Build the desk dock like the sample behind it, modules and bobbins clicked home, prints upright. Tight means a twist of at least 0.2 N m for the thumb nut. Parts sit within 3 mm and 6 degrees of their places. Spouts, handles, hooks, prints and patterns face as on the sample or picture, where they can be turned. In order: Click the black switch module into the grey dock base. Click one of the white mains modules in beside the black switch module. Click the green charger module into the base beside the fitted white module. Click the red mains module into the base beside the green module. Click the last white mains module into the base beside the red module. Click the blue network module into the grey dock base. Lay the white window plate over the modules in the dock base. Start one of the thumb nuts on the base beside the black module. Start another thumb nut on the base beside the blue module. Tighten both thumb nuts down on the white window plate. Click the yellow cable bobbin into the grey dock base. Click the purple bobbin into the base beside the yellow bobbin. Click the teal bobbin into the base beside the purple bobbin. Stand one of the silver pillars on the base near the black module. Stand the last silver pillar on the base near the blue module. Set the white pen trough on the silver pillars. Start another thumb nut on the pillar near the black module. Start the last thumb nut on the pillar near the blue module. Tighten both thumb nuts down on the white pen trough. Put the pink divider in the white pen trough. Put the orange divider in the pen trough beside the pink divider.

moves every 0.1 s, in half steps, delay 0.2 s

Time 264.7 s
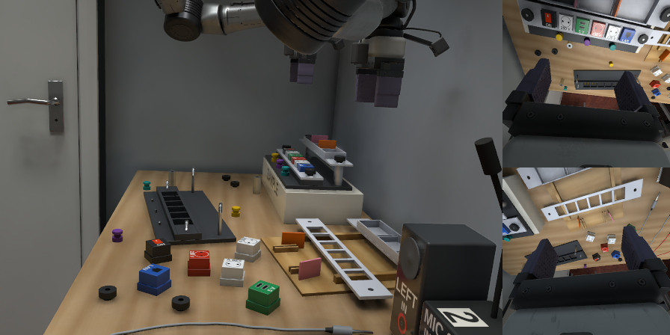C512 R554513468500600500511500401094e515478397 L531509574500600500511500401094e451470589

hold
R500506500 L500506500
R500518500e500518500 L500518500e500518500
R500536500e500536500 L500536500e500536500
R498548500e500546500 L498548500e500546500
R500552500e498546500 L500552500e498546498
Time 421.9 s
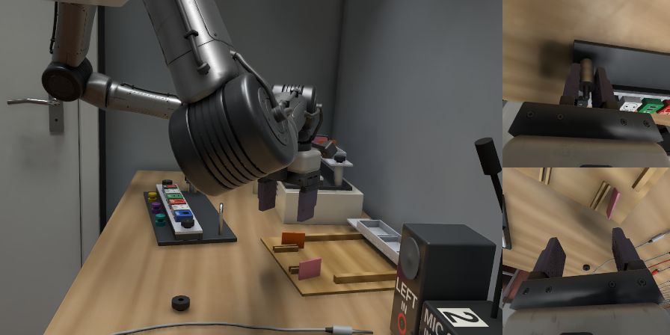C512 R517560450500600500579500439069e495516372 L463578566500600500525500403020e384512557

L500502500500500502510
L500502500500500500508
hold
hold
L500494500
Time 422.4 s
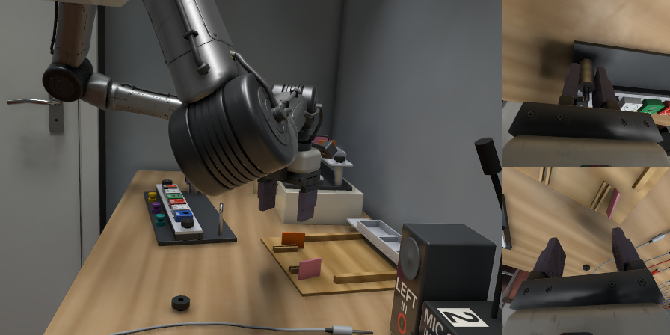C512 R517560450500600500579500439069e495516372 L463578566500600500525500403022e384512557

L500478500
L504458502
L525446512500504502500
L552442522500508502500
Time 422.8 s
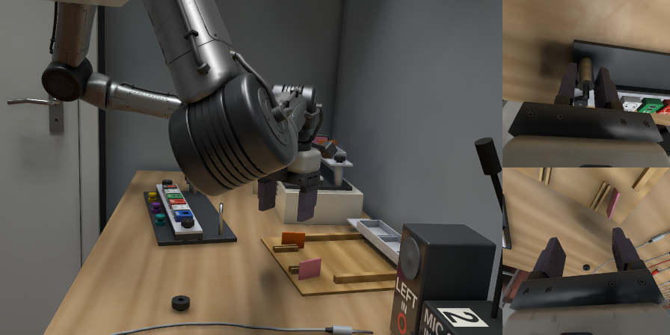C512 R517560450500600500579500439069e495516372 L463577566501600500525500403028e383512558

L586458533500516500500
L603480540500522500507
L613494545500524500500
L611502545500524500500e613506515
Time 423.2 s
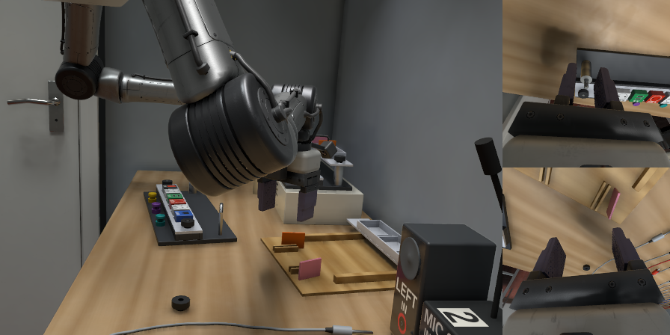C512 R517560450500600500579500439069e495516372 L470567569500600500521500402028e392511564

L603510542500522500500e606504506
L592518535500518498500
L564528525
L537532515
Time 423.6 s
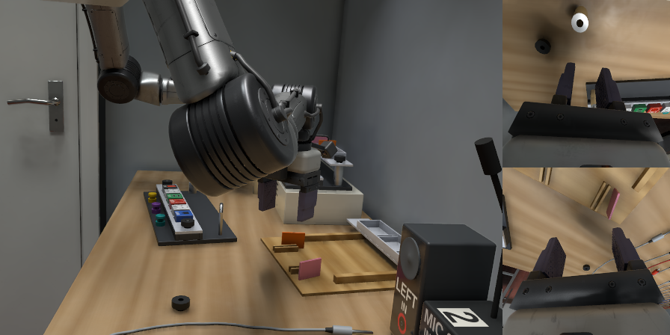C512 R517560450500600500579500439069e495516372 L496566580499600500502500400035e416512567

L512524505502500500500
hold
hold
L500500502
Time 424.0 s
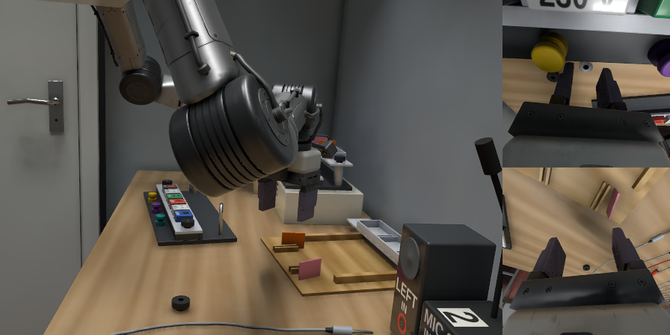C512 R517560450500600500579500439069e495516372 L506572583500600500498500400035e427512566

L500502500
L500514500
L500528500
L500540500
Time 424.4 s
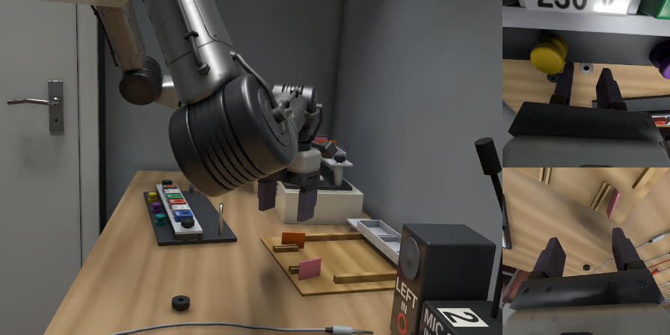C512 R517560450500600500579500439069e495516372 L506572583500600500498500400035e427512566

L500544500500500500465
L500530500
L500512500
hold
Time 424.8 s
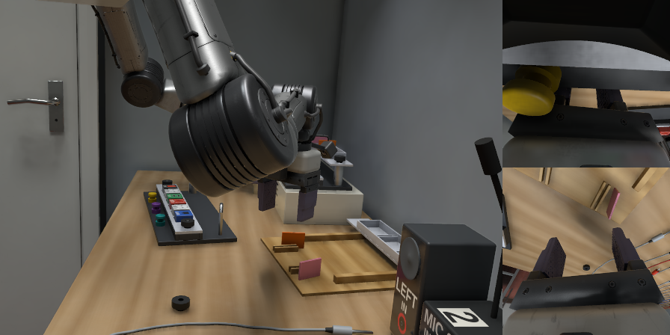C512 R517560450500600500579500439069e495516372 L506581583500600500498500400035e429513564

L500502500
hold
hold
hold
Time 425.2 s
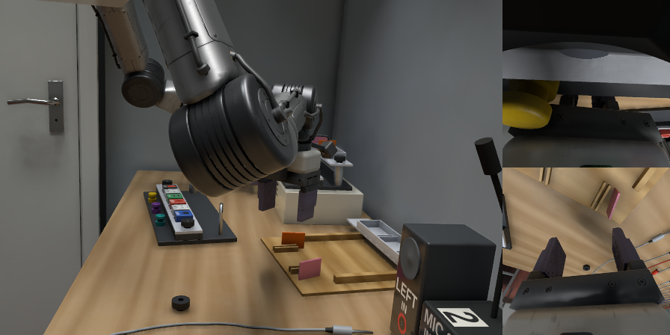C512 R517560450500600500579500439069e495516372 L506581584500600500498500400020e430514564

hold
L500480498
L499460490
L491444461
L484444428
L480454402
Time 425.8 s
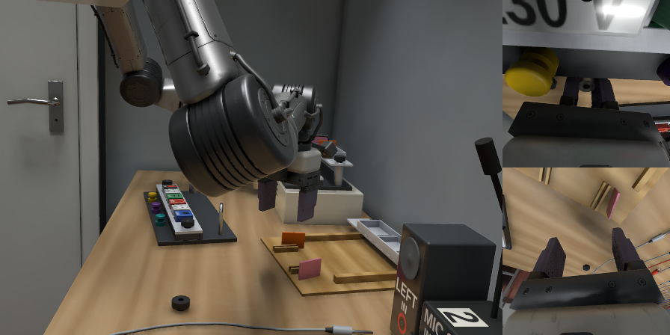C512 R517560450500600500579500439069e495516372 L506577583500600501498501400020e428513565

L479466388
L477474384
L477478384
L477478384
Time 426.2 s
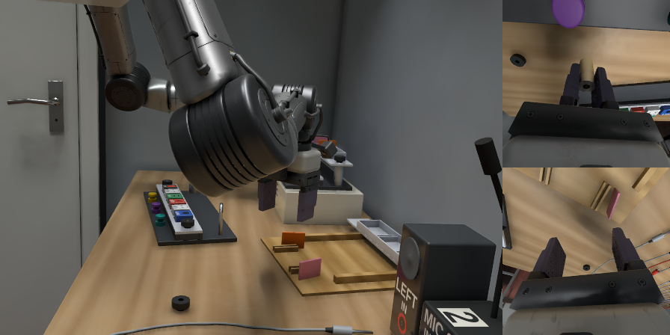C512 R517560450500600500579500439069e495516372 L502566561500600501498501400020e420516561

L477478384
L479478386
L479480386
L477478386
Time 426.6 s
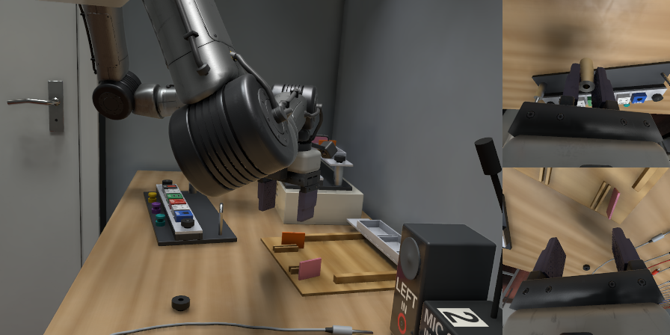C512 R517560450500600500579500439069e495516372 L497561536500600501498501400020e417521552

L477478386
L477478386
L479482388
L478492396
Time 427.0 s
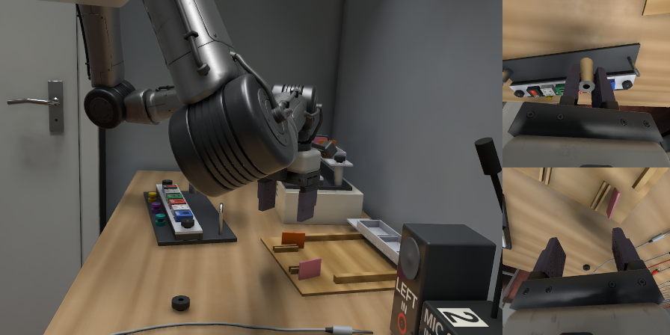C512 R517560450500600500579500439069e495516372 L492556512500600501498501400020e416526541

L481504406
L487520435
L493530463
L497520488
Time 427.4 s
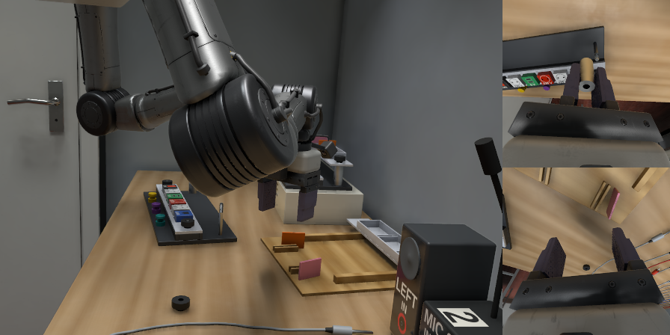C512 R517560450500600500579500439069e495516372 L488555493500600501498501400020e417529527

hold
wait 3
L500502502
hold
hold
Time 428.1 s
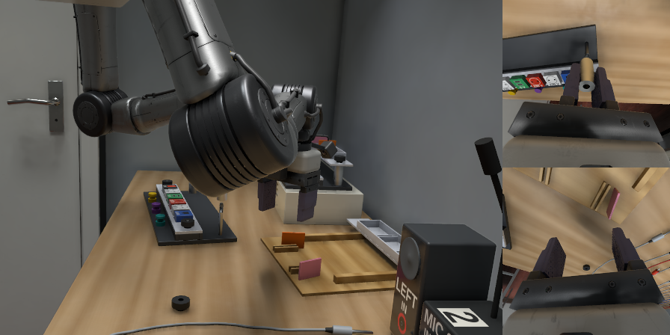C512 R517560450500600500579500439069e495516372 L487559488500600500498500400020e416529524

hold
L500502500
L500506498
L500512498
L500516498
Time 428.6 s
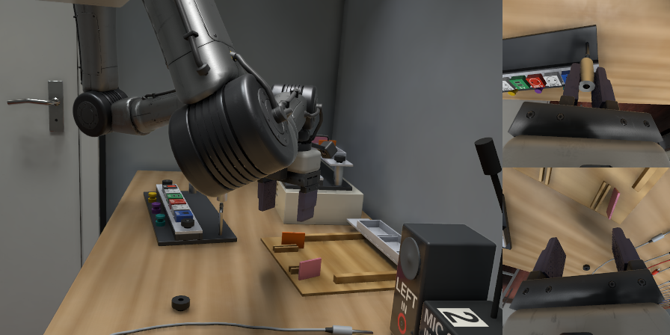C512 R517560450500600500579500439069e495516372 L487560488500600500498500400020e416529525

hold
hold
hold
L500520500
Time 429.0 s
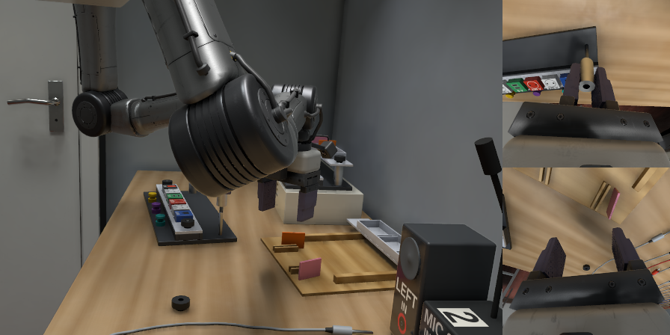C512 R517560450500600500579500439069e495516372 L487562488500600500498500400020e415529524

L500540500
L500548500
L500548500
L498548500
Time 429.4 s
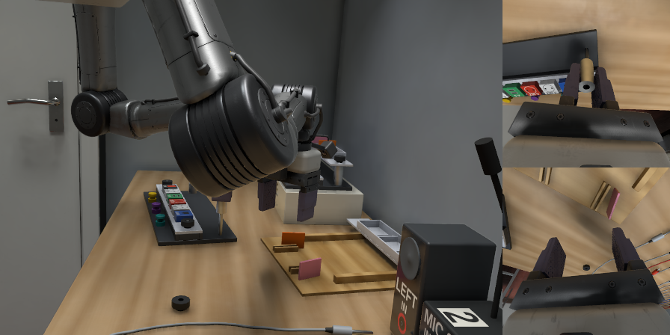C512 R517560450500600500579500439069e495516372 L487567488500600500498500400020e415529524

L500544502
L500530502
L500516502
hold
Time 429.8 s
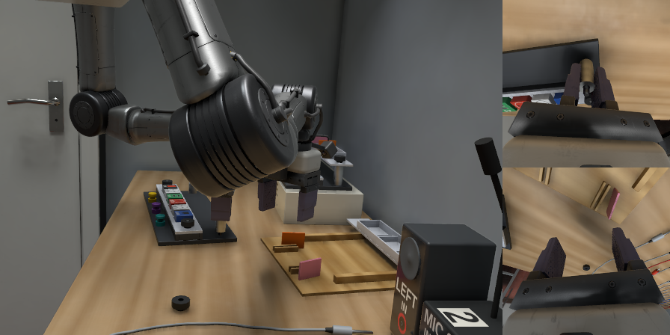C512 R517560450500600500579500439069e495516372 L487576488500600500498500400019e414529524

hold
hold
L500500502500500502510
L500500502500500502509
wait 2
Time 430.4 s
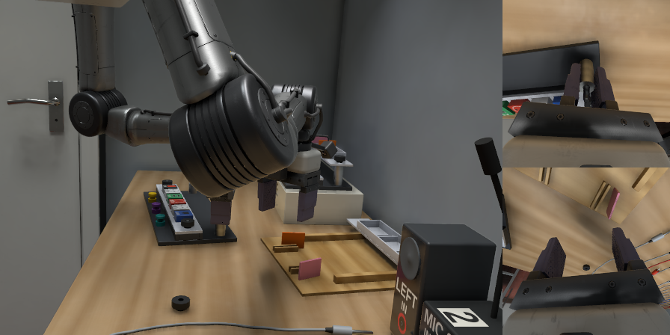C512 R517560450500600500579500439069e495516372 L487578488500600500498500400019e414529524

L500500498500500500500
hold
R508500505 L500490498
R525504512500498500500 L500470500
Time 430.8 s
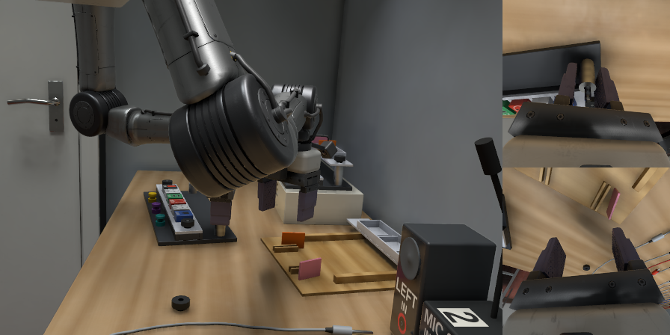C512 R517560450500600500579500439069e495516372 L487578488500600500498500400028e414529524

R550506522500488500500 L502448506
R574510530500474500500 L501428514
R591510537500460500500 L501422538
R599512540500452500500 L502432570500498500500
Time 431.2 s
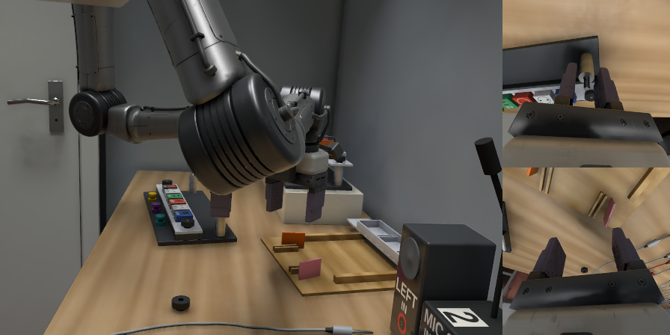C512 R522561453500600500581500442069e498516375 L487572488500600500498500400028e414529525

R601512542502448500500 L500454598500496500513
R601512542502446500500 L499476612500496500500
R599512540500446500500 L499492614500496502500
R597514540500448500500 L501500616500496502500
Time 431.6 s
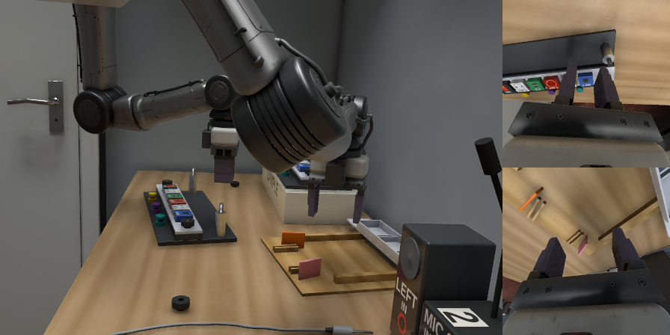C512 R542564461500600500596500472069e512511386 L487558501501600500499500400028e413528533

R591518537500454498500 L501500616502494500500
R582526533500466498500 L499500616
R562532525500478500500 L499500616500496500500
R539534515 L501500616500494500500
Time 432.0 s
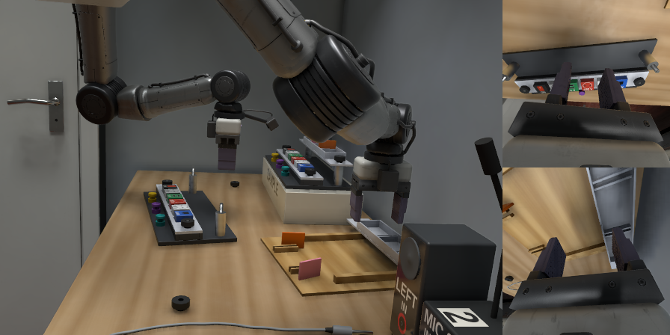C512 R563567469500600500600500509069e523504401 L487557526500600500502500400041e409523547

R517526507 L499500614
R504514500 L499502614500496500500
L501500616500494500500
L501498616
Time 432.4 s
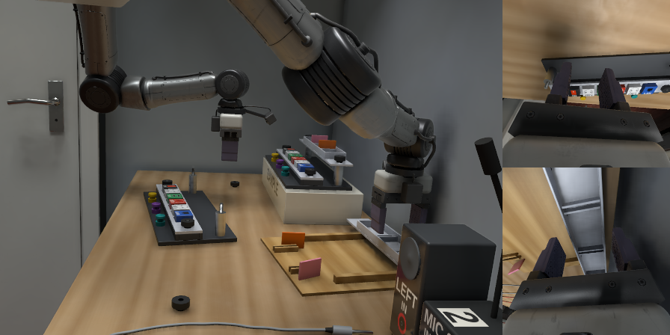C512 R573574473499600500598501519069e525501413 L487557551500600500506500400041e406517559

L499500614502496500500
L499500616502496500500
L501502612500496500500
L501504608
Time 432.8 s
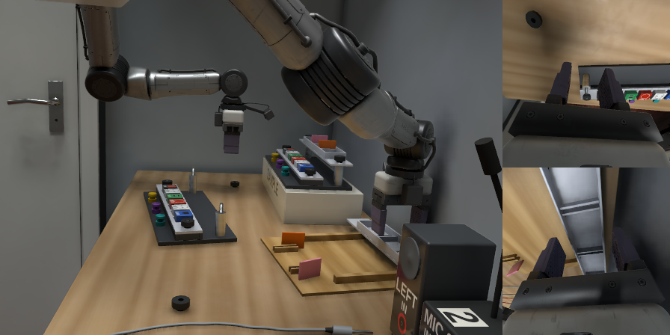C512 R573574473500600500598500519069e525501413 L487557573500600499508500400041e406511569

L501508590
L499514562
L499514534
L499508512
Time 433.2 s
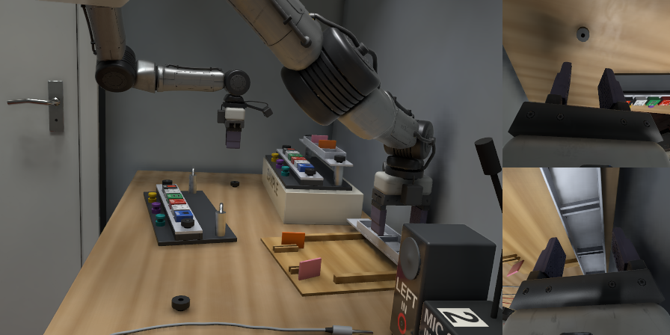C512 R573574473500600500598500519069e525501413 L487558598500600499511499401041e409505576

L500502502
hold
hold
hold
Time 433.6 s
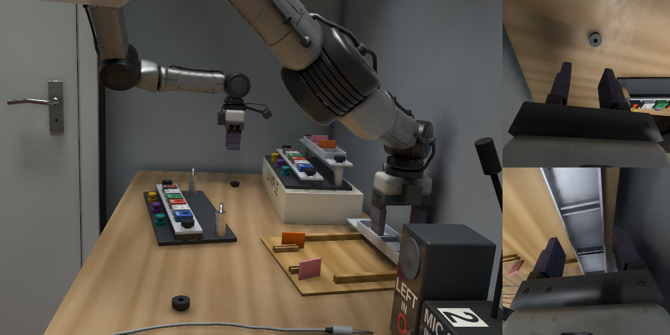C512 R573574473500600500598500519069e525501413 L487560603500600500511500401041e411505577

hold
R500500498 L500500498
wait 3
R500514500
R500528498
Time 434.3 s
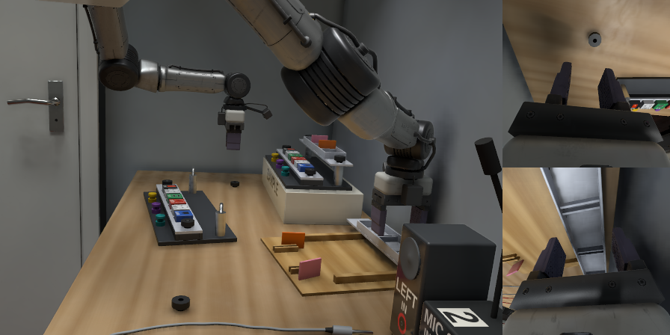C512 R573574473500600500598500519069e525501413 L487560603500600500511500401041e410505576

R500536500
R500536500500500498460
R500524500500500498460
R500510500500500500460
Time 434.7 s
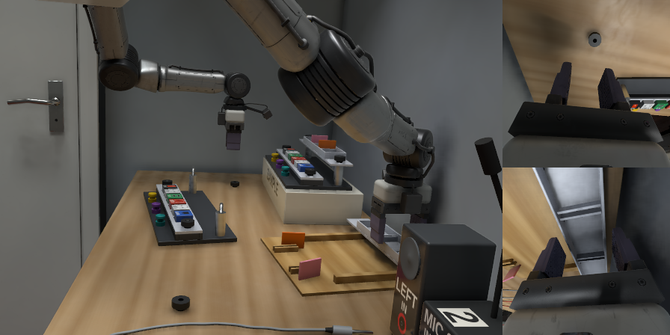C512 R573579473499600500598501519069e524501416 L487560603500600500511500401041e410505576

R502502500500500500460
R502500500500500500460
R500500500500500500490
R498500500500500500490
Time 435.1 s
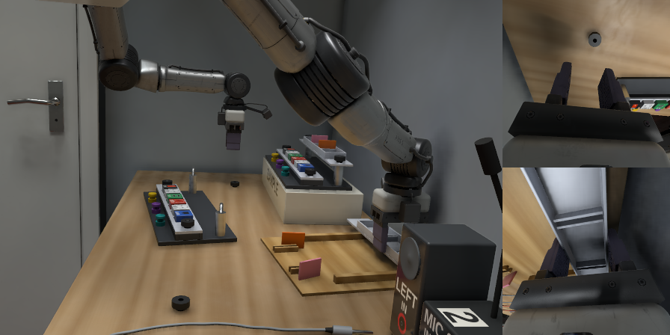C512 R573582473500600500598500518055e523502418 L487560603500600500511500401041e410505576

R498500500500500500490
R500500500
hold
hold
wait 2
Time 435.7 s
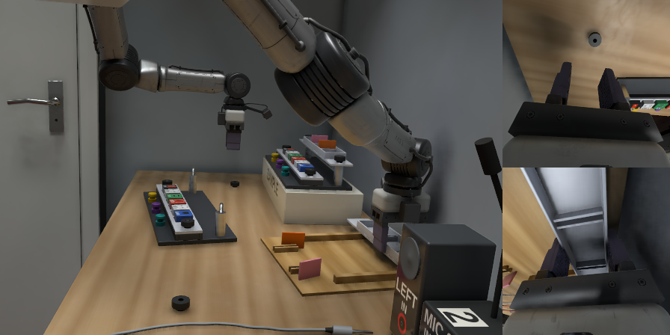C512 R573582473500600500598500519054e523502418 L487560603500600500511500401041e410505576

R500478500
R500450500
R502418498
R500392500500498500500
R494380506
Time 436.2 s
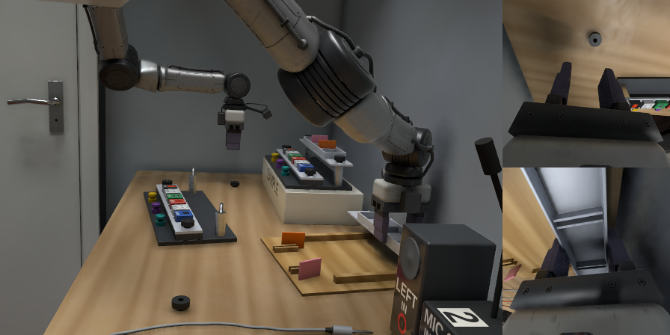C512 R573575473500600500598500519054e524501415 L487560603500600500511500401041e410505576

R483380511e525472464
R456396525500496502500e518480477
R431418539
R406452553500496502500
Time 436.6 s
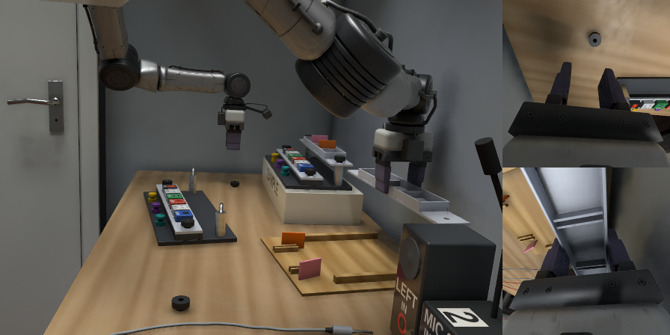C512 R571553474501600500598499519054e529497404 L487560603500600500511500401041e410505576

R395478560
R391494562500496500500
R391498562
R391500562500496500500
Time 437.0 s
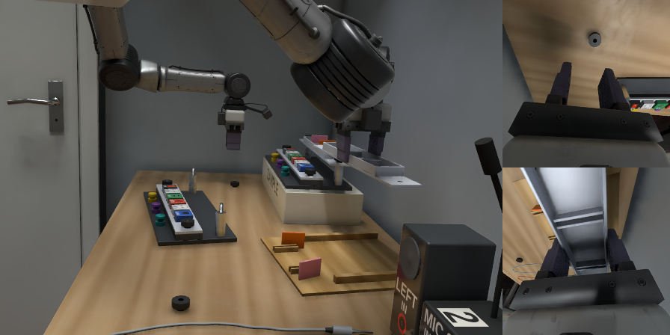C512 R553542483500600500598500522054e527499406 L487560603500600500511500401041e410505576

R391500560
R391498560502496502500
R391500560502496502500
R393500560500496500500
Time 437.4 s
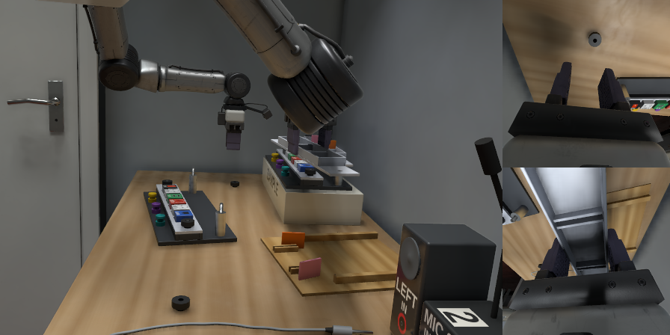C512 R527542498500600500597500524054e521504416 L487560603500600500511500401041e410505576

R391500560500496500500
R393498560
R393500560500496500500
R395508558
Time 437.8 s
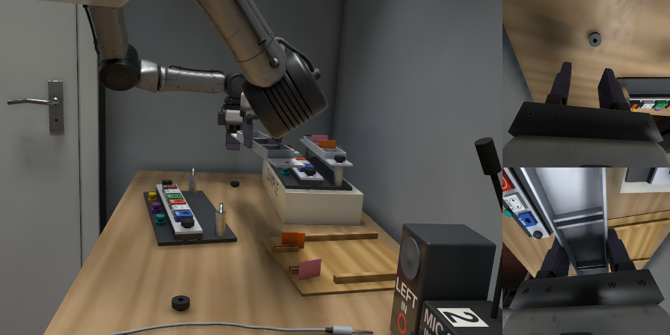C512 R503542511500600500596500527054e511508429 L487560603500600500511500401041e410505576

R403520555
R418542544500498502500
R439560531
R462572519502498500500
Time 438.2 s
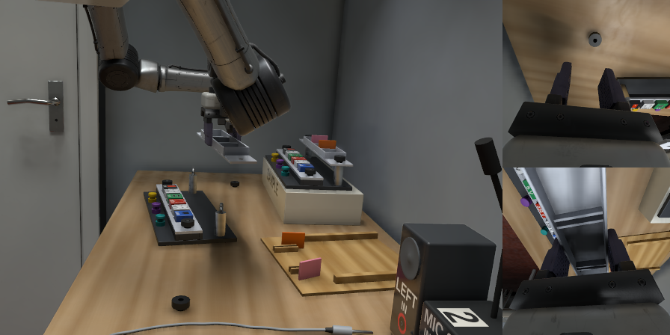C512 R482545523500600500596500529054e499510442 L487560603500600500511500401041e410505576

R479574510e485502507
R494566504e504494506
R502550500e504494504
R504528500
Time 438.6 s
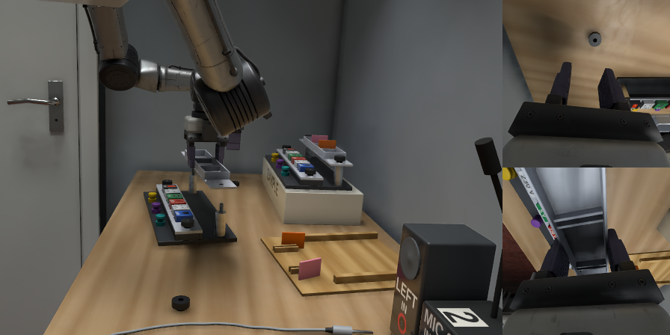C512 R474560527500600500595500530054e492512447 L487560603500600500511500401041e411505576

hold
R500500500
L500500500
hold
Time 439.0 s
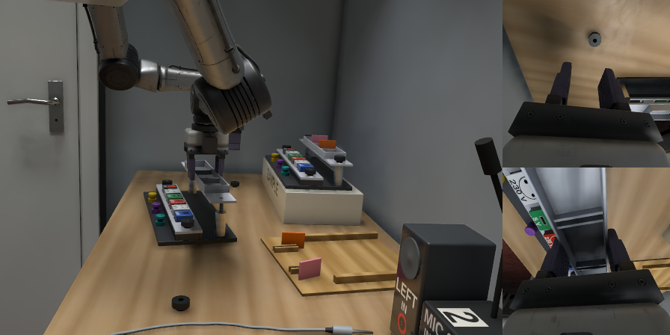C512 R474565527500600500595500530054e492511447 L487560603500600500511500401041e411504576

R502502500
R504508500
R504512502500502500500
R500514500
R500508500
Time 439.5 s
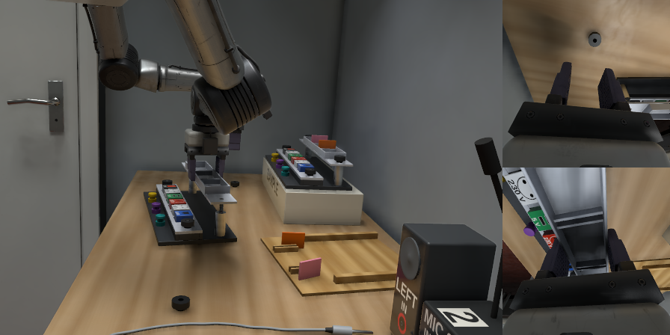C512 R475566527500600500595500530054e492511447 L487560603500600500511500401041e410504576

hold
hold
hold
R500510500
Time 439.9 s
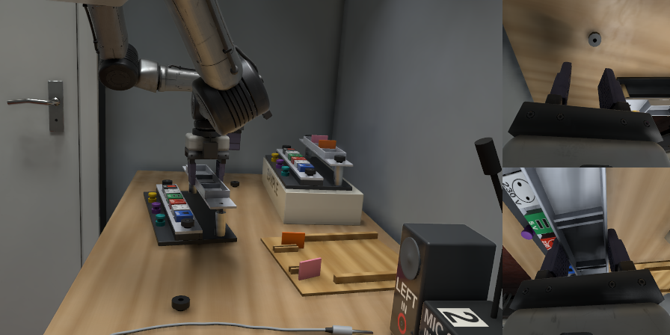C512 R475568527500600500596500529054e491511447 L487560602500600500511500401041e410504576

R500522500e504496506
R500520500e509492509
R500510500e509494507
R500504500e506496504
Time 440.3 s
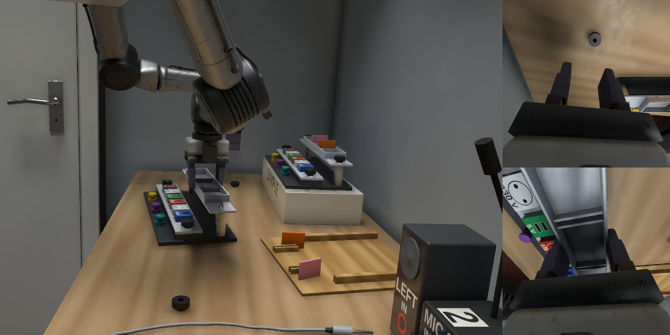C512 R475571527500600500596500529054e491511448 L487560602500600500511500401041e410504576

hold
hold
hold
R500502500500500500510
R500502500500500500508
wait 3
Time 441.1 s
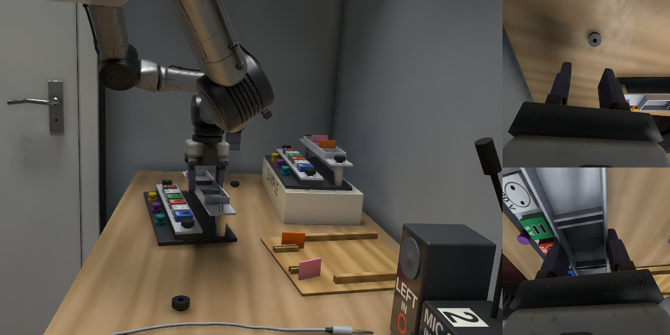C512 R475572527500600500596500529054e492510449 L487560603500600500511500401041e410504576

hold
R500488500 L502508498500490500500
R500470500 L504522494500472500500
R501454484 L507534492500454500500
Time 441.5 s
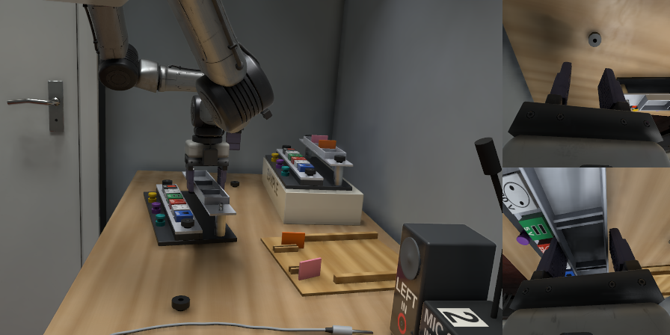C512 R475572527500600500596500529062e492510449 L487560603500600500511500401041e410504576

R500446452500498500500 L507538491500436498500
R500456418500496500500 L507536491500426500500
R500476394500496500500 L505538488500422500500
R499492386498496500479 L507538491502422500500
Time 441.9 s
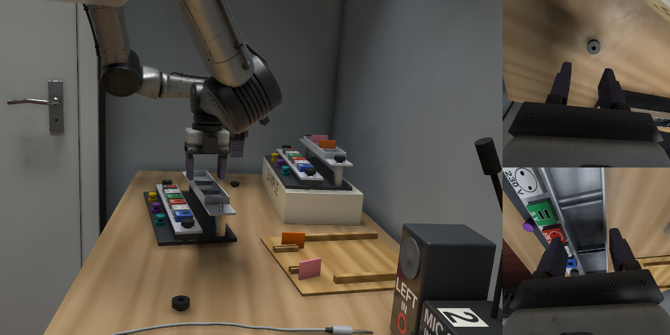C512 R475563523500600500596500530062e497510444 L488566602500600500541500409041e413509571

R497500385498496500500 L505538492502422500500
R498502402 L504538494500438500500
R500502426 L504540494500464500500
R499502458 L502530496500486500500
